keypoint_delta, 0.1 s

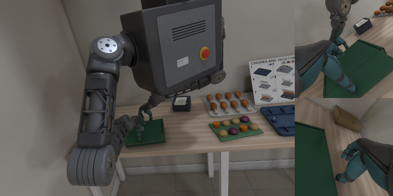R -121 622 1003, -6 100 6, -79 -9 61, 52, tips 15 14 125, 24 80 125, 6 80 125, -10 40 66. L -142 580 823, 6 95 30, -22 30 -93, 91, tips 16 6 125, 21 -100 125, 4 -100 125, -12 -100 121. Base. Camera 680, -8 42 90, 98 18 0

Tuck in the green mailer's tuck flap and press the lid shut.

R496501491504500499495500502t500500500i500500500m500500500r500500500 L501514495504498508491497501t499499499i500500500m500500500r500500500 B500500500
